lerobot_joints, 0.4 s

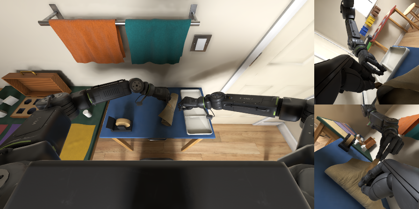R joints 75 60 -115 104 -17 22 75, 432 -142 886, 8 37 -93, 22 90 38, 0, tips 12 37 102, 21 40 105, 4 42 106, -9 35 51, -18 34 46. L joints 60 33 -82 99 105 -34 -65, 454 -57 947, 17 -42 -89, 21 90 -38, 0, tips 14 -32 106, 21 -40 105, 6 -38 106, -8 -36 47, -18 -35 43. Torso joints 783. Base. Head 0 58. Camera 123 -1 1438, 53 0 -85, 0 -100 0
{"right_j1.pos": 75.2, "right_j2.pos": 60.0, "right_j3.pos": -115.0, "right_j4.pos": 103.9, "right_j5.pos": -17.3, "right_j6.pos": 21.5, "right_j7.pos": 74.7, "right_grip.pos": 0, "right_thumb_x.pos": 11.5, "right_thumb_y.pos": 37.1, "right_thumb_z.pos": 101.8, "right_index_x.pos": 20.8, "right_index_y.pos": 40.4, "right_index_z.pos": 104.8, "right_middle_x.pos": 3.8, "right_middle_y.pos": 41.8, "right_middle_z.pos": 105.6, "right_ring_x.pos": -8.6, "right_ring_y.pos": 35.1, "right_ring_z.pos": 50.5, "right_little_x.pos": -18.3, "right_little_y.pos": 34.2, "right_little_z.pos": 46.0, "left_j1.pos": 59.9, "left_j2.pos": 33.0, "left_j3.pos": -81.9, "left_j4.pos": 98.7, "left_j5.pos": 105.0, "left_j6.pos": -33.6, "left_j7.pos": -64.6, "left_grip.pos": 0, "left_thumb_x.pos": 13.9, "left_thumb_y.pos": -32.4, "left_thumb_z.pos": 105.8, "left_index_x.pos": 21.4, "left_index_y.pos": -39.9, "left_index_z.pos": 104.9, "left_middle_x.pos": 6.3, "left_middle_y.pos": -38.4, "left_middle_z.pos": 105.8, "left_ring_x.pos": -8.4, "left_ring_y.pos": -36.5, "left_ring_z.pos": 47.1, "left_little_x.pos": -18.3, "left_little_y.pos": -35.3, "left_little_z.pos": 42.9, "t1.pos": 782.6, "forward.pos": 0.0, "left.pos": 0.0, "turn_left.pos": 0.0, "pan.pos": 0.1, "tilt.pos": 58.0}

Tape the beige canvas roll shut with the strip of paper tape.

{"right_j1.pos": 76.9, "right_j2.pos": 60.3, "right_j3.pos": -116.1, "right_j4.pos": 104.4, "right_j5.pos": -17.9, "right_j6.pos": 21.0, "right_j7.pos": 76.1, "right_grip.pos": 100, "right_thumb_x.pos": 10.5, "right_thumb_y.pos": -11.1, "right_thumb_z.pos": 102.0, "right_index_x.pos": 20.6, "right_index_y.pos": 88.7, "right_index_z.pos": 104.7, "right_middle_x.pos": 4.7, "right_middle_y.pos": 87.6, "right_middle_z.pos": 107.1, "right_ring_x.pos": -8.6, "right_ring_y.pos": 33.8, "right_ring_z.pos": 54.7, "right_little_x.pos": -17.2, "right_little_y.pos": 32.9, "right_little_z.pos": 49.2, "left_j1.pos": 57.3, "left_j2.pos": 34.6, "left_j3.pos": -78.7, "left_j4.pos": 98.3, "left_j5.pos": 109.1, "left_j6.pos": -35.0, "left_j7.pos": -69.7, "left_grip.pos": 0, "left_thumb_x.pos": 13.3, "left_thumb_y.pos": -47.2, "left_thumb_z.pos": 100.8, "left_index_x.pos": 18.2, "left_index_y.pos": -33.9, "left_index_z.pos": 102.2, "left_middle_x.pos": 4.7, "left_middle_y.pos": -32.6, "left_middle_z.pos": 102.4, "left_ring_x.pos": -8.5, "left_ring_y.pos": -36.3, "left_ring_z.pos": 46.8, "left_little_x.pos": -18.0, "left_little_y.pos": -35.3, "left_little_z.pos": 43.0, "t1.pos": 782.6, "forward.pos": 0.1, "left.pos": 0.0, "turn_left.pos": 0.0, "pan.pos": 0.2, "tilt.pos": 58.0}
